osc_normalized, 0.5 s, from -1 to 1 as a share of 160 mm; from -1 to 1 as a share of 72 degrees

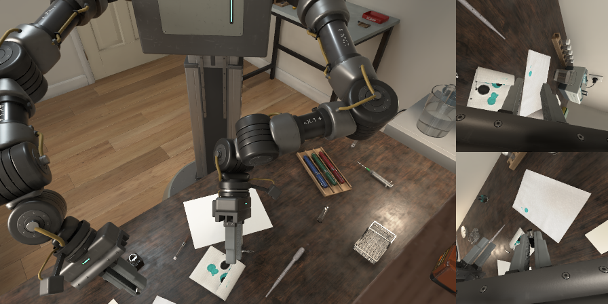R 713 -62 137, 19 65 -73, 41 -73 -54, 9. L 629 115 107, 78 4 -63, 61 -27 74, 30. Base. Camera 924 124 707, -70 -5 -71, -7 100 0

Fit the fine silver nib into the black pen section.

[0.000, 0.000, 0.000, 0.000, 0.000, 0.000, 1.00, -0.101, 0.064, 0.006, 0.387, 0.107, -0.333, 0.46, 0.000, 0.000, 0.000]
